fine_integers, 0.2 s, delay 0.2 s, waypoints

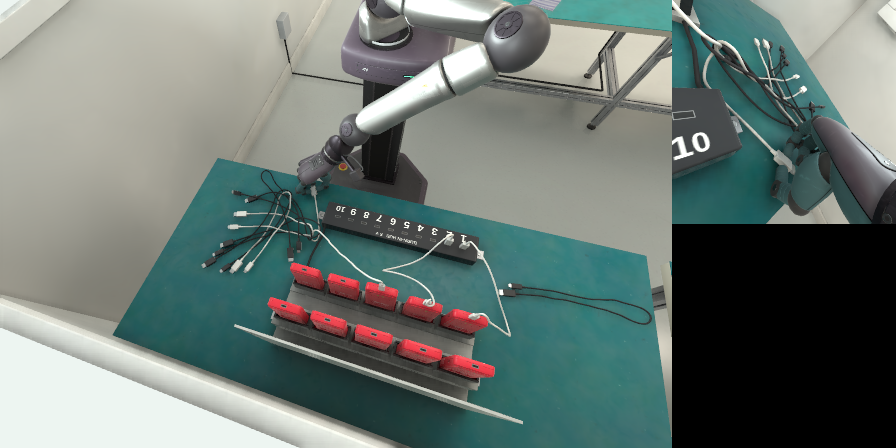R 423 -112 -3, 0 -11 -99, 59 -81 9, 5, tips 18 32 106, 18 60 108, 7 44 65, -10 42 58, -22 41 52. Base. Camera 865 135 754, -42 -18 -89, -29 96 -6
42337,-11204,-278,28876,9332,-517,511,1787,3211,10621,1839,6028,10754,661,4416,6476,-965,4160,5757,-2175,4093,5203,0,0,0

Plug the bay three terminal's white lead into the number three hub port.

42091,-11384,-328,28918,9281,-432,923,1789,2811,10631,1805,6358,10774,660,4435,6541,-972,4174,5745,-2117,4013,5256,0,-51,-1
